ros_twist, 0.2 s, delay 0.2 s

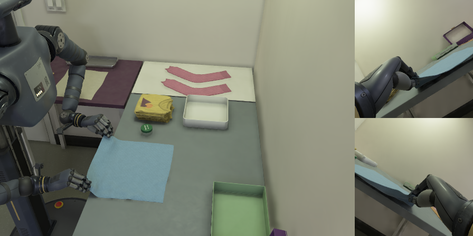R 282 -130 45, 78 20 -59, 58 11 81, 0, tips 15 39 126, 21 50 126, 4 49 126, -13 47 122, -27 49 110. L 282 160 46, 79 -21 -58, -57 11 -81, 0, tips 14 -37 126, 21 -49 125, 4 -47 126, -13 -47 122, -27 -49 109. Base. Camera 718 -981 1042, -9 79 -60, 99 12 1

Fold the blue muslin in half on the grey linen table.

right_twist: {linear: {x: 0.057, y: 0.001, z: 0.068}, angular: {x: 0.00, y: 0.29, z: -0.03}}
right_gripper: {position: 0.000}
right_thumb: {thumb_x: 0.000, thumb_y: 0.000, thumb_z: 0.000}
right_index: {index_x: 0.000, index_y: 0.000, index_z: 0.000}
right_middle: {middle_x: 0.000, middle_y: 0.000, middle_z: 0.000}
right_ring: {ring_x: 0.000, ring_y: 0.000, ring_z: 0.000}
right_little: {little_x: 0.000, little_y: 0.000, little_z: 0.000}
left_twist: {linear: {x: 0.055, y: 0.001, z: 0.069}, angular: {x: 0.00, y: 0.29, z: 0.02}}
left_gripper: {position: 0.000}
left_thumb: {thumb_x: 0.000, thumb_y: 0.000, thumb_z: 0.000}
left_index: {index_x: 0.000, index_y: 0.000, index_z: 0.000}
left_middle: {middle_x: 0.000, middle_y: 0.000, middle_z: 0.000}
left_ring: {ring_x: 0.000, ring_y: 0.000, ring_z: 0.000}
left_little: {little_x: 0.000, little_y: 0.000, little_z: 0.000}
cmd_vel: {linear: {x: 0.000, y: 0.000}, angular: {z: 0.00}}
